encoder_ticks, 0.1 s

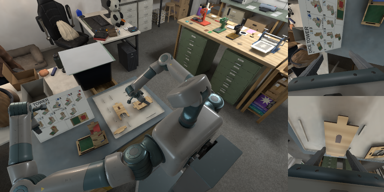R joints 93 14 -126 95 -96 89 -6, 575 -200 53, -1 -57 -82, 100 -3 1, 87. L joints 65 67 -44 94 -115 93 -63, 666 582 298, 42 14 -90, -89 -14 -43, 110. Torso joints 807. Base. Camera -95 356 1087, 52 -42 -75, -61 -79 2
3104,2212,614,3131,958,3057,1976,87,2793,2811,1546,3114,739,3101,1332,110,807,0,0,2048

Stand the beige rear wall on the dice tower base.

3150,2256,668,3192,988,3036,1978,77,2793,2811,1546,3115,739,3101,1333,110,807,0,0,2048
